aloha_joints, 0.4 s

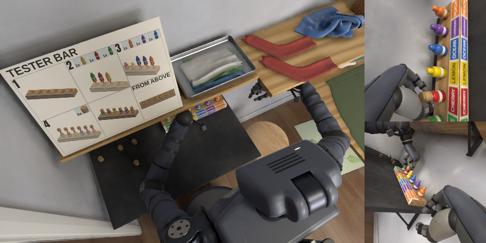R joints 1 52 6 81 118 -74 -73, 469 -386 73, 16 50 -85, 52 69 50, 10, tips 15 29 124, 15 65 125, 6 43 74, -10 40 66, -21 39 60. L joints 39 8 -49 96 12 -78 -5, 578 -13 75, 32 28 -90, -64 76 0, 8, tips 16 -30 124, 15 -62 126, 6 -45 63, -11 -43 56, -22 -42 51. Torso joints 671. Base. Camera 98 219 1085, 38 -20 -90, -47 -88 0
[0.685, 0.140, -0.858, 1.675, 0.217, -1.357, -0.084, 0.09, 0.016, -0.030, 0.124, 0.015, -0.062, 0.126, 0.006, -0.045, 0.063, -0.011, -0.043, 0.056, -0.022, -0.042, 0.051, 0.026, 0.914, 0.111, 1.410, 2.062, -1.296, -1.277, 0.11, 0.015, 0.029, 0.124, 0.015, 0.065, 0.125, 0.006, 0.043, 0.074, -0.010, 0.040, 0.066, -0.021, 0.039, 0.060, 0.671, 0.000, 0.000, 0.000]

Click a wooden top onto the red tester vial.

[0.684, 0.140, -0.858, 1.673, 0.217, -1.355, -0.084, 0.09, 0.016, -0.029, 0.124, 0.015, -0.063, 0.126, 0.006, -0.045, 0.063, -0.011, -0.043, 0.055, -0.021, -0.042, 0.051, 0.027, 0.914, 0.110, 1.409, 2.061, -1.297, -1.277, 0.11, 0.015, 0.029, 0.124, 0.015, 0.064, 0.125, 0.006, 0.044, 0.074, -0.010, 0.040, 0.066, -0.021, 0.039, 0.060, 0.671, 0.000, 0.000, 0.000]
